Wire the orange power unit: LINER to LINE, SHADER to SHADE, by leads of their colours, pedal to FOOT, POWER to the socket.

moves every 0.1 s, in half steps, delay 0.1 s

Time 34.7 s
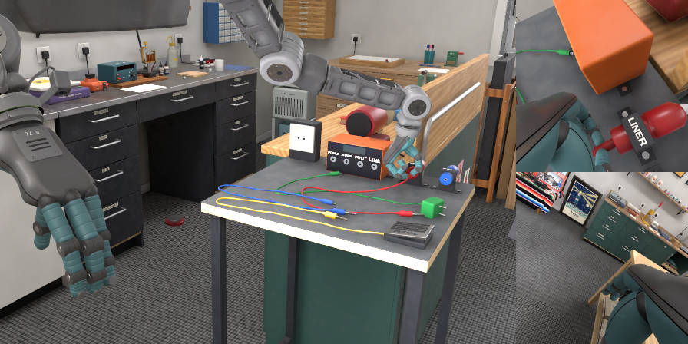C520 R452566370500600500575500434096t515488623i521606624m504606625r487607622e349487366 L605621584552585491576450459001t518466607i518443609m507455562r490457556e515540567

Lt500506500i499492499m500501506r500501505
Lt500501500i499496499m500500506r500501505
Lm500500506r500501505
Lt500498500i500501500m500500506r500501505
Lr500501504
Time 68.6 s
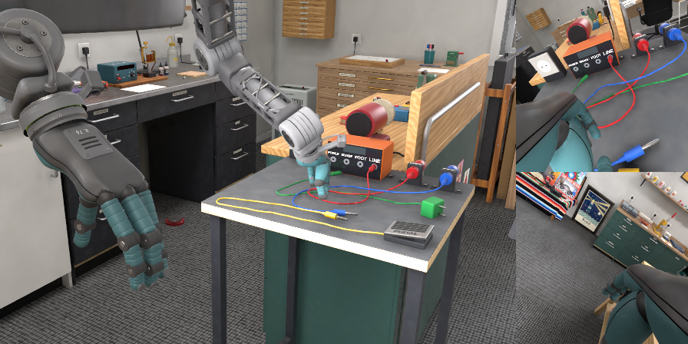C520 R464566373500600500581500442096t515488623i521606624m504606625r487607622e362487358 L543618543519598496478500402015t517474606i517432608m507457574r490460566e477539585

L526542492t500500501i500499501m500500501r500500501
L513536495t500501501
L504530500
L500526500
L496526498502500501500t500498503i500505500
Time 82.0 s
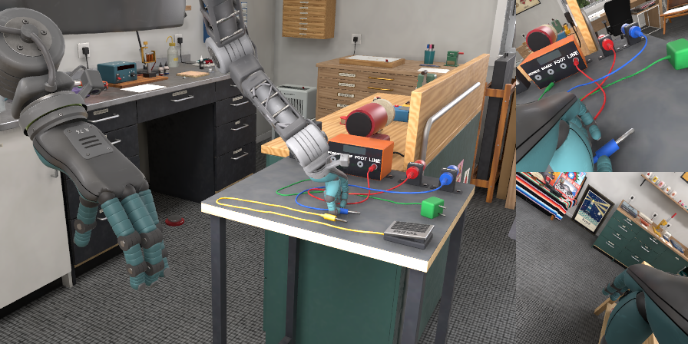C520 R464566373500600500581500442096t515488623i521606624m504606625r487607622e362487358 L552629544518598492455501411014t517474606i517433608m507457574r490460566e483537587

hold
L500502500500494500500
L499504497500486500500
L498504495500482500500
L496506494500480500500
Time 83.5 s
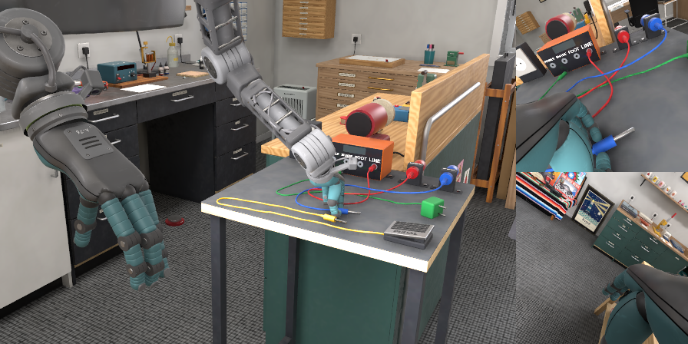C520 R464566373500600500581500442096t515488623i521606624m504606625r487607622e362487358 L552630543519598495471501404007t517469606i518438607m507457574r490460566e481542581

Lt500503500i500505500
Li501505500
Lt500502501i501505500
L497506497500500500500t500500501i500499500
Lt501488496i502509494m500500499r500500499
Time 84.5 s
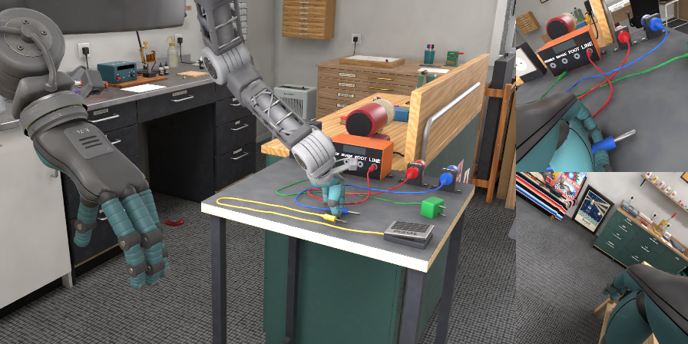C520 R464566373500600500581500442096t515488623i521606624m504606625r487607622e362487358 L552631543519598495472501404000t518466604i519444606m507457571r490460563e481543581

L499482502t504474482m500500497r500500497
L498476499t504478485i506526480m500500497
L500472500t503482488i505523483m500500497r500499497
L500468500t502486492i504520487m500500497r500499497
L500474500t501490494i503516490m500500497
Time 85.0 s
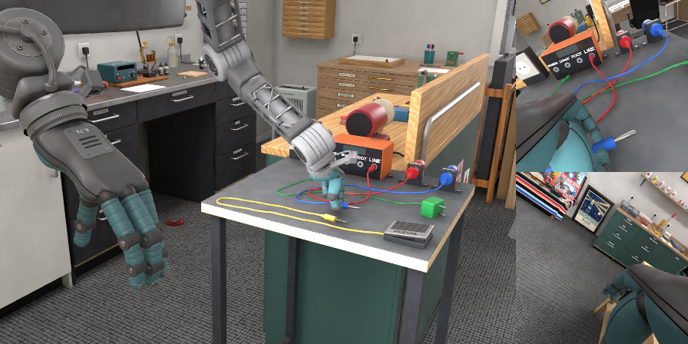C520 R464566373500600500581500442096t515488623i521606624m504606625r487607622e362487358 L551627543519598495471501404000t518465605i519443608m507457566r490459559e481541583

L500488500m500499498r500499498
hold
hold
L501492512500492500500
L504484526498484499500
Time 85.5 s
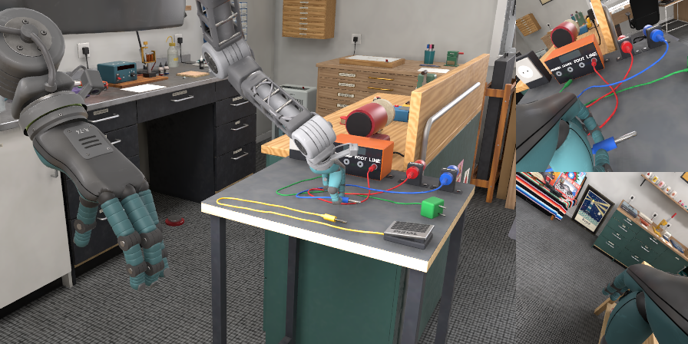C520 R464566373500600500581500442096t515488623i521606624m504606625r487607622e362487358 L552623543519598496471501404001t518465606i519444609m507456563r490458555e481540584

L505476539495474498500e490488513
L506470546493468497500
L507468549493466497500
L504472550494464499500
L505482548494464499500
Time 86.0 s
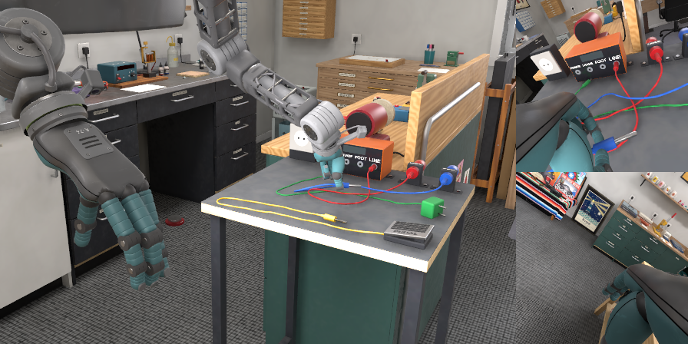C520 R464566373500600500581500442096t515488623i521606624m504606625r487607622e362487358 L553616553522597496494497400001t518466606i519444609m507456563r490458555e478537587

L507490549493464497500
L507496549493464497500e488504497
L505498548495464498500
L508498547495464498500
L506500546493464497500
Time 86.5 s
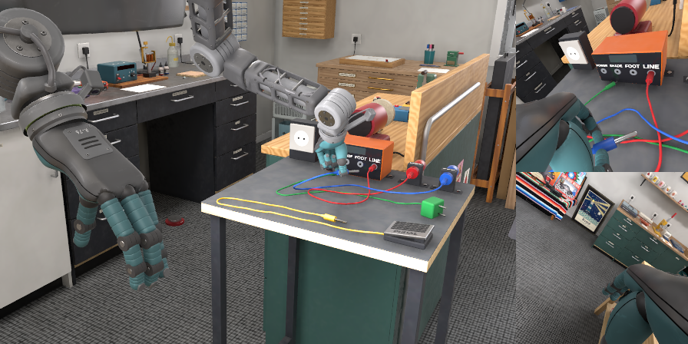C520 R464566373500600500581500442096t515488623i521606624m504606625r487607622e362487358 L554613566525597497527490404001t518466606i519444609m507456563r490458555e474539586

L506500546493466497500
L508500547495466498500
L508500547495464498500e505508489
L506500546492464499500e506508492
L508500547493466497500e507508490
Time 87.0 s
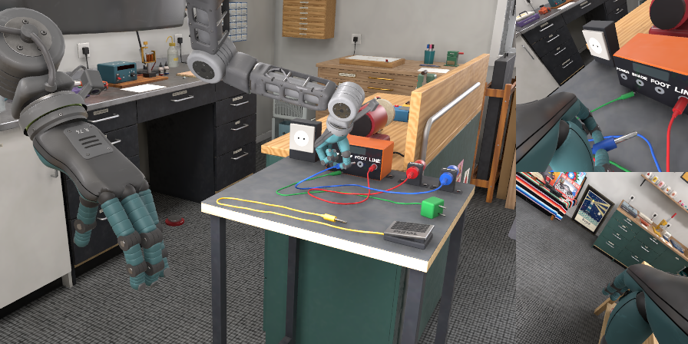C520 R464566373500600500581500442096t515488623i521606624m504606625r487607622e362487358 L556613578528596499553484417001t518466605i519444609m507456563r490458555e472542582

L508504547495466498500t502488493i503518487m500499500r500499501e509510489
L506512546495468498500
L507520544495472498500t502489495i503516489
L507526544496476498500t502488494i503518488
L506528540496478498500
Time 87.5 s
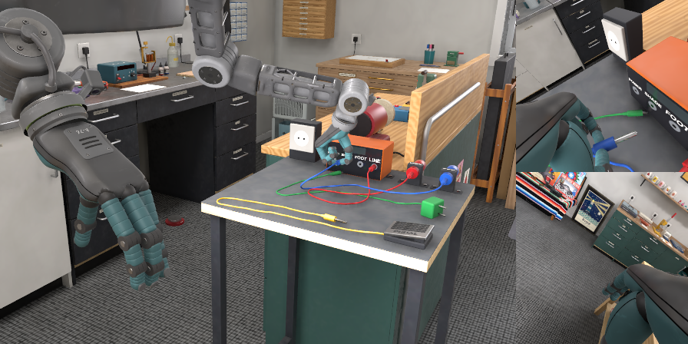C520 R464566373500600500581500442096t515488623i521606624m504606625r487607622e362487358 L557615591530595502577477440001t518466606i519444608m507455563r490457556e475544579

L506526536496482498500t501489494i503516489
L504524530496486498500
L503514519498492499500i503516489
hold
hold
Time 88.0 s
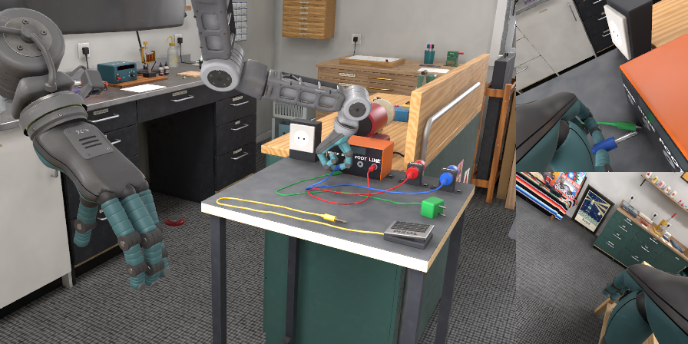C520 R464566373500600500581500442096t515488623i521606624m504606625r487607622e362487358 L559622600531595503585474453002t518466606i519444608m507455563r490457556e479546577

hold
L502500505501496498500
L503500512503494497500
L505500513
L507500514
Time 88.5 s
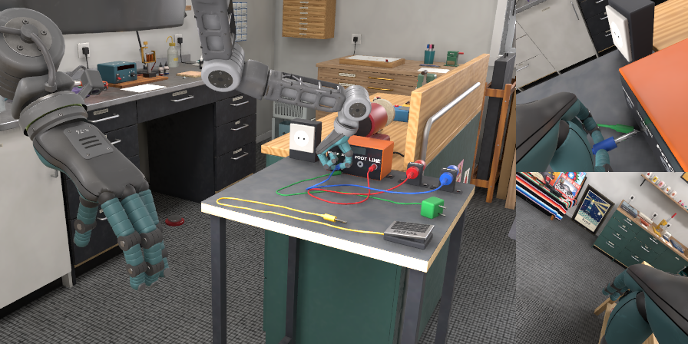C520 R464566373500600500581500442096t515488623i521606624m504606625r487607622e362487358 L559622602532595506586474455002t518466606i519444608m507455563r490457556e480546577

L511498516
L512498516
L509498510
hold
hold
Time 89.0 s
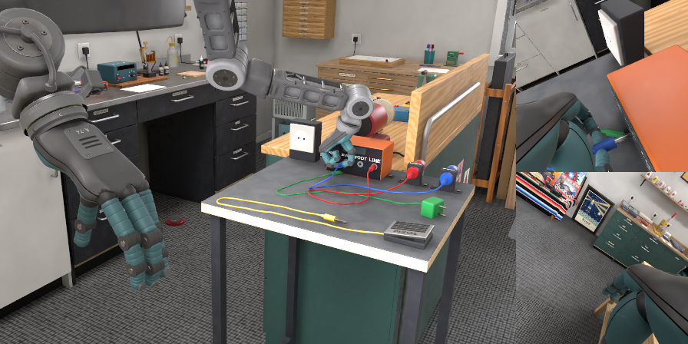C520 R464566373500600500581500442096t515488623i521606624m504606625r487607622e362487358 L561621605532595506586474455002t518466606i519444608m507455563r490457556e482545577

hold
L504500506
L508500512
L511498516e511492509
L512494516t502487493i504517487
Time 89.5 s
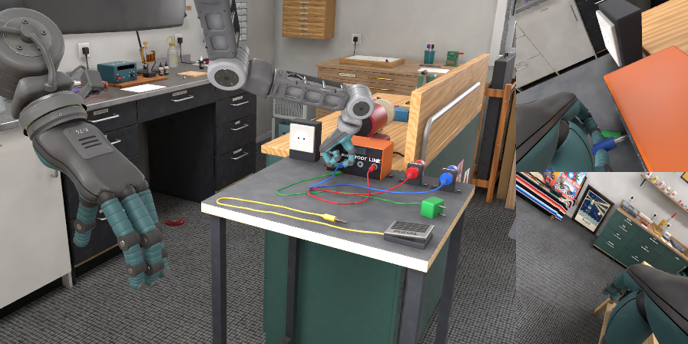C520 R464566373500600500581500442096t515488623i521606624m504606625r487607622e362487358 L562622606532595506586474455002t517466606i519444608m507455563r490457556e483545577

L515492520t503484491i504520485
L517492521t503481489i505522483
L519490521t504479487i506524480
L522488525t505476484i507526477
L524488526t506473481i507527476
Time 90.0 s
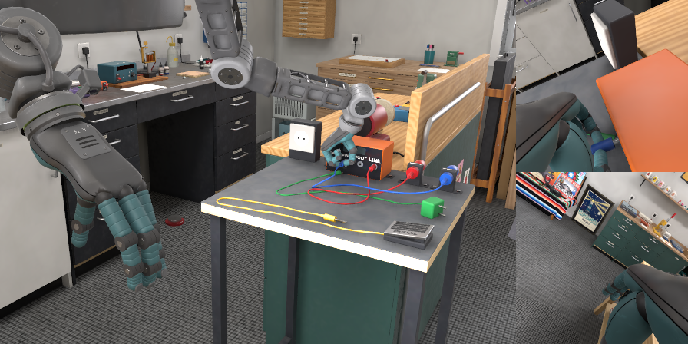C520 R463566372500600499581500442096t515488623i521606624m504606625r487607622e362487358 L563622608531595505586474456001t516465605i519444608m507455563r490457556e486544579

L525488528
L522490529t507475482i507528476
L516492522
hold
hold
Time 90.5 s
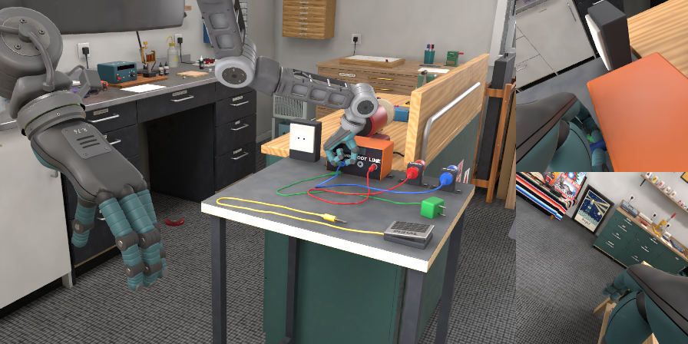C520 R463566372500600499581500442096t515488623i521606624m504606625r487607622e362487358 L565622610532595506586474456000t515463604i518442608m507455563r490457556e488543579

L512488516
L516486518
L516484518
hold
L517486516
L517488516
hold
L514486517
hold
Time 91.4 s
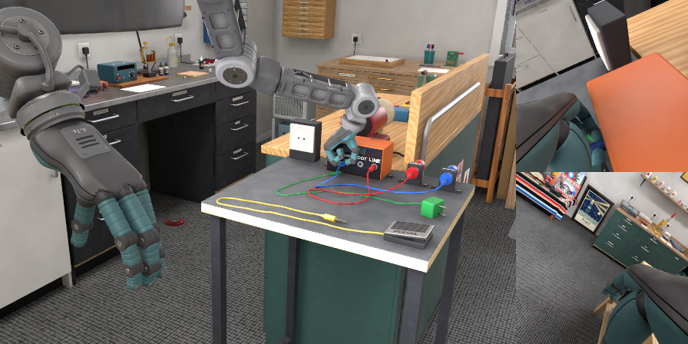C520 R463566372500600499581500442096t515488623i521606624m504606625r487607622e362487358 L565622610531595506586474456000t514463604i518442608m507455563r490457556e488543579

hold
L510488511
L505492504
L501496498
L498498495
L498498495
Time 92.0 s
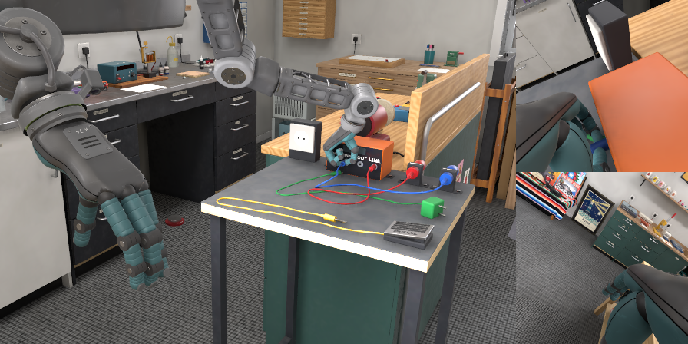C520 R464566373500600500581500442096t515488623i521606624m504606625r487607622e362487358 L565622610532595506586474455000t516463605i518442608m507455563r490457556e487544578

hold
L497498497
hold
Lt504479488i505524483
Lt501493496i502510495
Lt500501500i500499500
Lt500503499i499497499
Lt500505500i499496499
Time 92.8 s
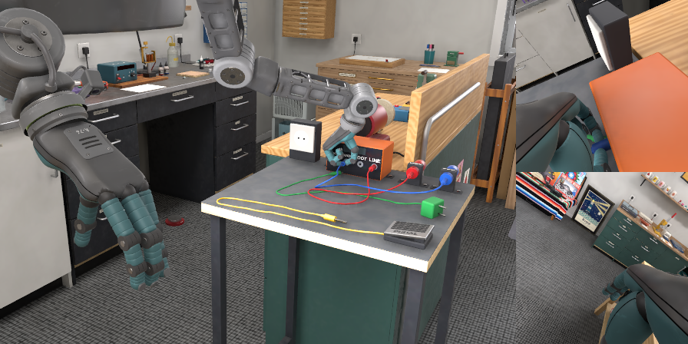C520 R464566373500600500581500442096t515488623i521606624m504606625r487607622e362487358 L565621610532595506585474455001t516464605i519442609m507455563r490457556e486544578

Lt500506502i499495499m500501505r500502504
Lt501503501m500502507r500501505
Li500499499m500502507r500501505
Lt501499500m500500506r500501505
Li500501500m500500504r500501504
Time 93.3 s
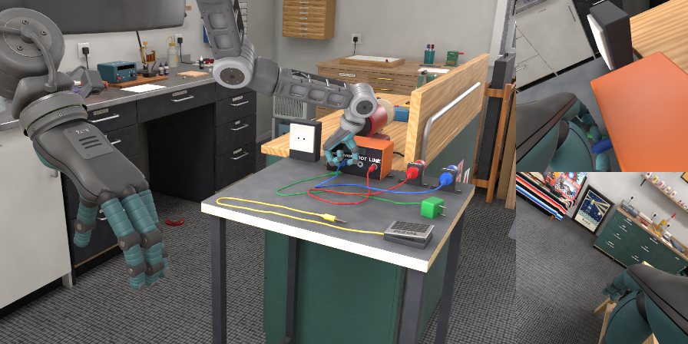C520 R464566373500600500581500442096t515488623i521606624m504606625r487607622e362487358 L564621609532595506585474455010t517471606i518435608m507456568r490458560e486544578

Lm500500503r500501503
hold
Lr500500501
L500498500r500500501
L493484497
L486468492
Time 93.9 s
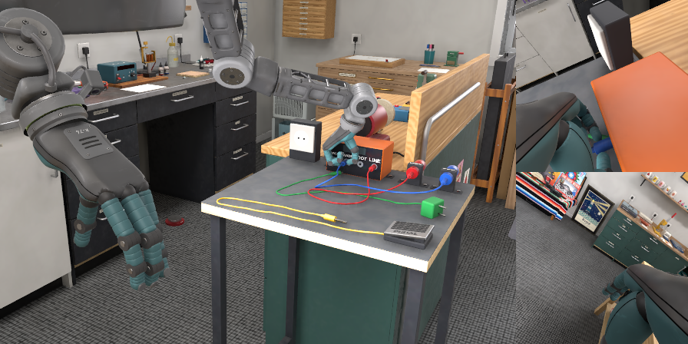C520 R464566373500600500581500442096t515488623i521606624m504606625r487607622e362487358 L564621609532595506585474455008t518470606i518436608m507457574r490460566e486544578

L477452479500502500500e463492514
L471444466500506500500e454490515
L474458456502518501500e455492513
L476480450504530502500t499505500i499496500e458492510
L479496449505536502500e463490510
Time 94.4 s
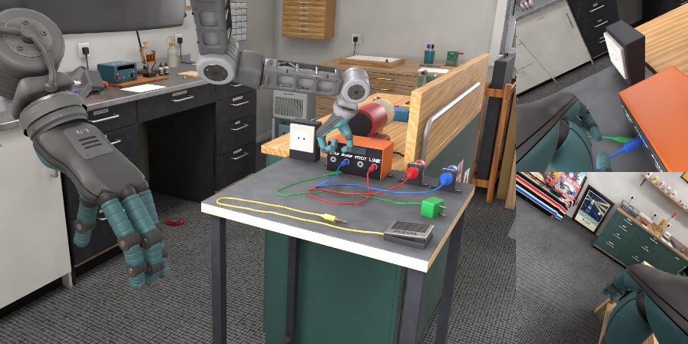C520 R464566373500600500581500442096t515488623i521606624m504606625r487607622e362487358 L558610601532595504581475447008t518470606i518436608m507457574r490460566e476542581

L480498450506538501500t500504500e468486512
L482500451506538501500
L482500453505538502500
L482502453505538502500
L482500451506538501500
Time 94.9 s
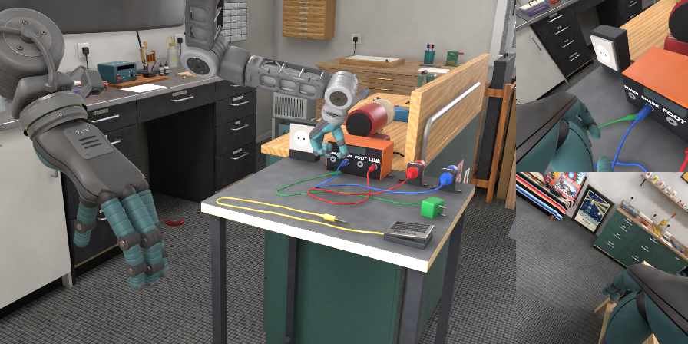C520 R464566373500600500581500442096t515488623i521606624m504606625r487607622e362487358 L554609589531595499561479424015t517474606i517432608m507457574r490460566e468539584

L482500453506536501500e486480518
L482500453505538502500e491476520
L483498453505538502500e492478518
L482500451506538501500e495480517
L482502453506538501500
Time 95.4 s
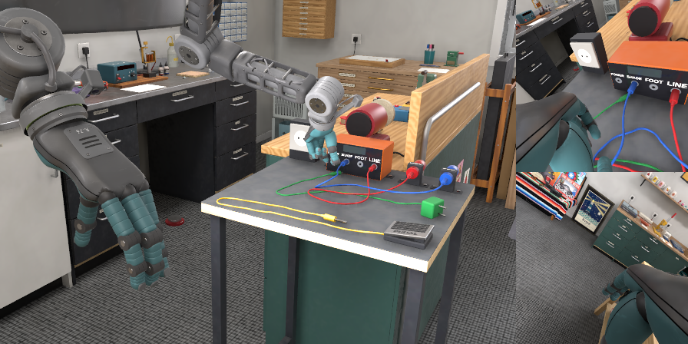C520 R464566373500600500581500442096t515488623i521606624m504606625r487607622e362487358 L549609575528596494528486405015t517474606i517432608m507457574r490460566e464534589

L482504453505538502500
L482506453505536502500
L482508451506536501500e510484513
L482508451506538501500e513484515
L483510453506538501500e516486514
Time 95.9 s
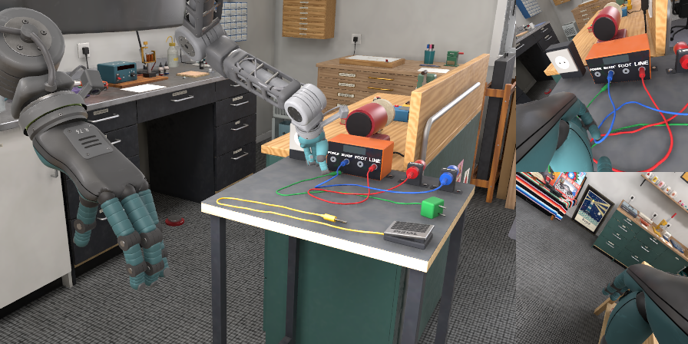C520 R464566373500600500581500442096t515488623i521606624m504606625r487607622e362487358 L544611563525596491498492400015t517474606i517432608m507457574r490460566e464530592

L483512453505538502500
L484510452505538502500
L484510452505538502500
L482512453506536501500
L482510453506536501500e523496503
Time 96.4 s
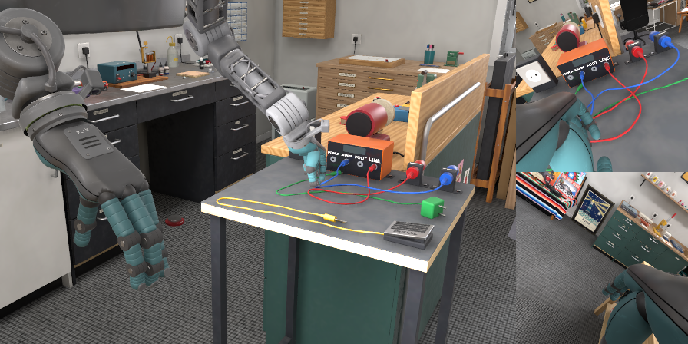C520 R464566373500600500581500442096t515488623i521606624m504606625r487607622e362487358 L539614549519598489460498408015t517474606i517432608m507457574r490460566e468527595

L483510455505534502500e524496504
L489508465504528502500e521498503
L492506474502520501500
L495502487502512501500
L500500496500504500500
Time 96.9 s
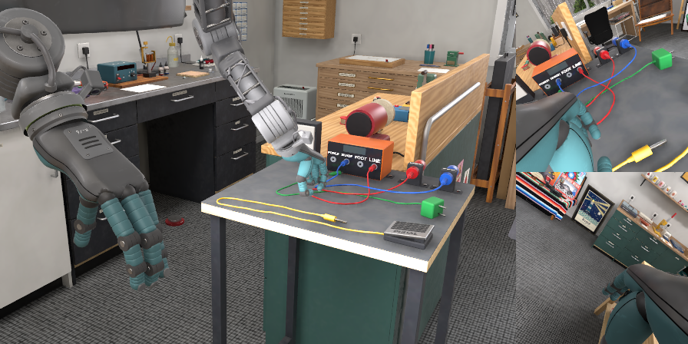C520 R464566373500600500581500442096t515488623i521606624m504606625r487607622e362487358 L536616539516598489439501421015t517475606i517432608m507457574r490460566e473527595

hold
hold
L510514491501498503500i500501500
L521528481503496503500t500496499i501504498m500500499r500500499
L530540472505494504500t500499500i500501500m499500500r500501500
L532546472505494504500t500496499i500504499m500500499r500500499
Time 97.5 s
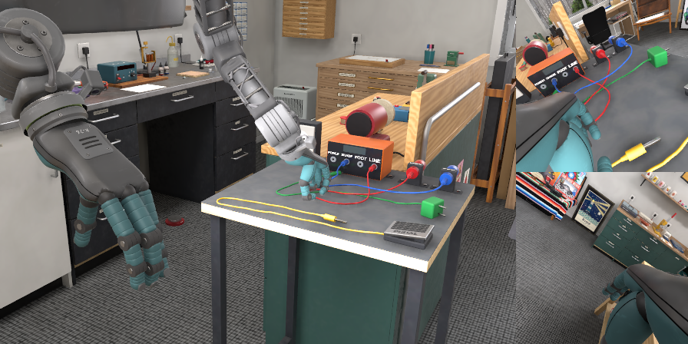C520 R464566373500600500581500442096t515488623i521606624m504606625r487607622e362487358 L538619537514598490439501421014t517474606i517433608m507457574r490460566e475531592

L525544478503496503500t500500501i500499501m500500501r500500501
L514538489t500501500e516526474
L505532498502500501500
L502526501
L500514500
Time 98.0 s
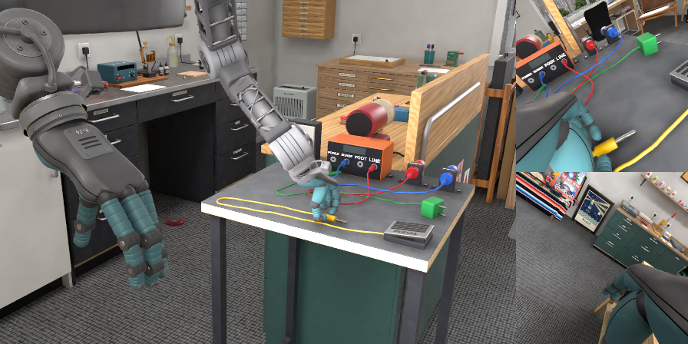C520 R464566373500600500581500442096t515488623i521606624m504606625r487607622e362487358 L543629533512599493442502419012t517473606i518434608m506457574r490460567e478541583

L498508499t500496501i500505500
hold
Lt501496501
Li500504500
L500508504t501497501i500504501
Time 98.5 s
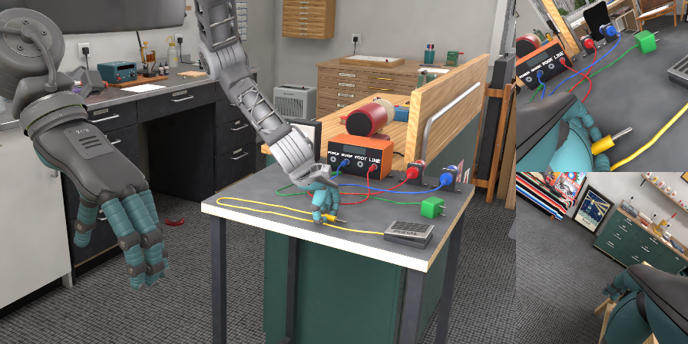C520 R464566373500600500581500442096t515488623i521606624m504606625r487607622e362487358 L543630533512599493441501419008t516471605i518438607m506457574r490460567e478541583

Lt501497501i500504501
Lt501496501i501504501
Lt501496501i501505501
Lt501495499i501505498r500500499
Lt502482491i503516490m500500497r500500497
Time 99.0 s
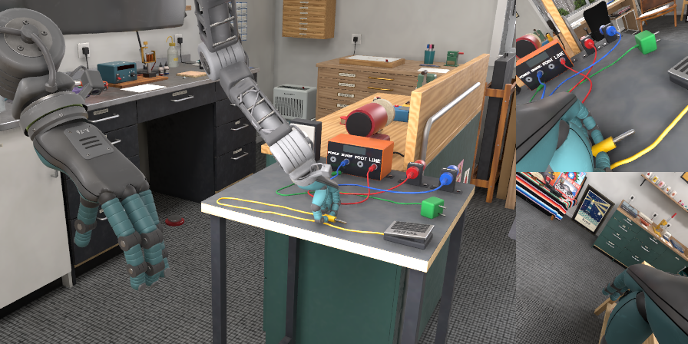C520 R464566373500600500581500442096t515488623i521606624m504606625r487607622e362487358 L544630533512599493441501419003t517468606i519443608m506457574r490460567e478541583

Lt504472482i505524480
Lt505470480i507526478m500500497r500500497
L497506501i506526479m500500497r500500497
L497498501t505472481m500500497r500500497
L497488501m500500497r500500497
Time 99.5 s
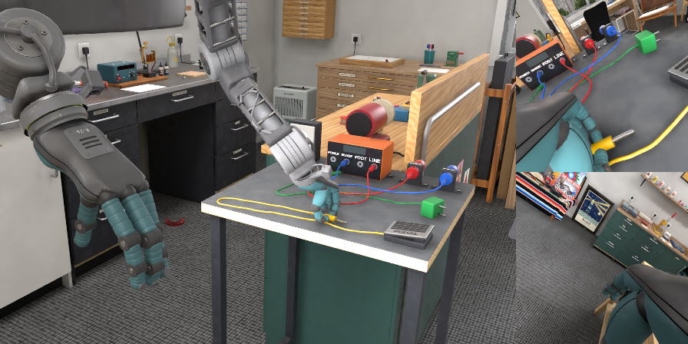C520 R464566373500600500581500442096t515488623i521606624m504606625r487607622e362487358 L544631533512599493441502419000t517465604i519444606m506457571r490460563e478541583

L497478501t505472480i507527478m500500497r500499497
L500472500t505475483i506525481m500500497r500499497
L500470500t504479487i505522485m500500497r500499497
L499470502t503482490i504519488m500500497
L500480500t502486493i503516491m500500497r500499498
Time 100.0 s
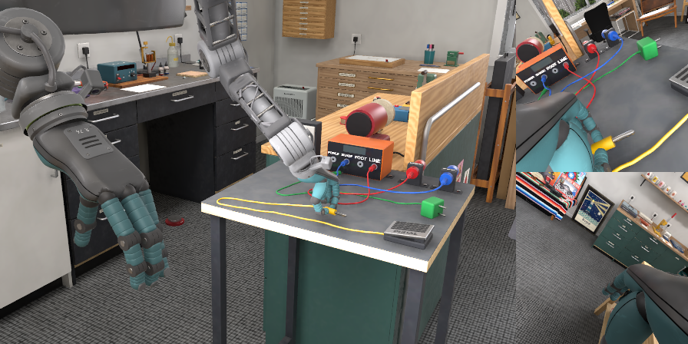C520 R464566373500600500581500442096t515488623i521606624m504606625r487607622e362487358 L543626533512599493441502419000t517464605i519443608m507457566r490459558e478539585

Lm500499498
L500500500
hold
hold
hold
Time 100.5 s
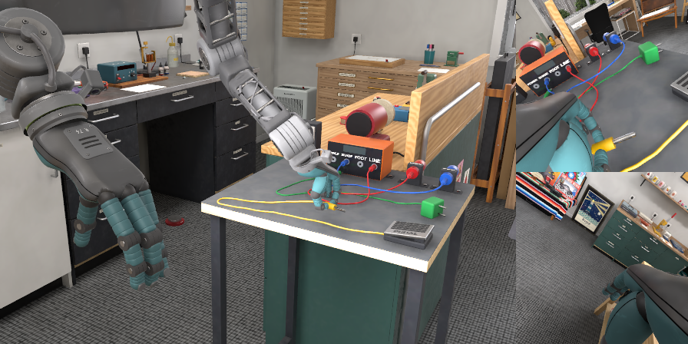C520 R464566373500600500581500442096t515488623i521606624m504606625r487607622e362487358 L543623533512599493441502419001t516465606i519443609m507456562r490458555e478538586

L504494511500492500500
L508486521500482500500e499496502
L513478534498472499500e497496503
L516474542498466499500
L517474547498462499500
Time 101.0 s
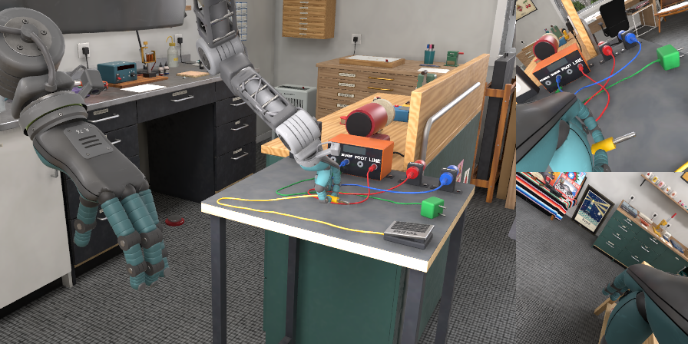C520 R464566373500600500581500442096t515488623i521606624m504606625r487607622e362487358 L545620537513599494451502413001t516465606i519443609m507456562r490458555e477538586

L517474545501462498500
L519478546501462498500
L519482546499462497500e498510490
L518490543499462497500e501512487
L518496543501462498500
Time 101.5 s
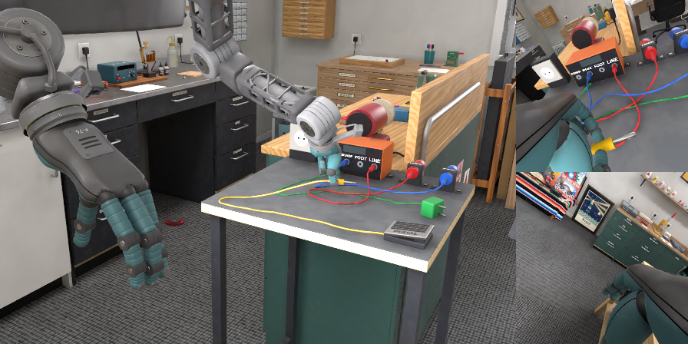C520 R464566373500600500581500442096t515488623i521606624m504606625r487607622e362487358 L550613551516599499488501401001t516465606i519443609m507456562r490458555e474540584

L516500542500462500500
L516500542498462499500
L518498543499462497500t504486493m500499500r500499500
L518498543501462498500
L518500543501462498500e517514481
